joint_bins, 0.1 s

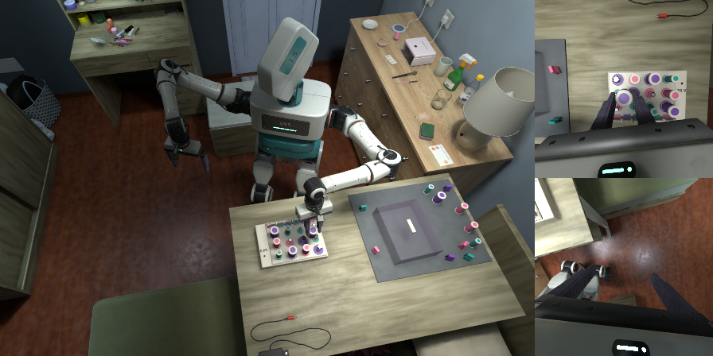R joints -15 124 30 107 -56 90 -149, 381 -356 252, 0 0 -100, 0 -100 0, 128. L joints 107 36 -95 95 -90 94 88, 525 194 176, 20 13 -97, 50 -86 -1, 37. Torso joints 304. Base. Camera 1007 124 1375, -49 -12 -86, -22 98 -1

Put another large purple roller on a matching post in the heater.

128 128 128 128 128 128 128 255 125 124 127 126 126 126 130 53 128 128 128 128
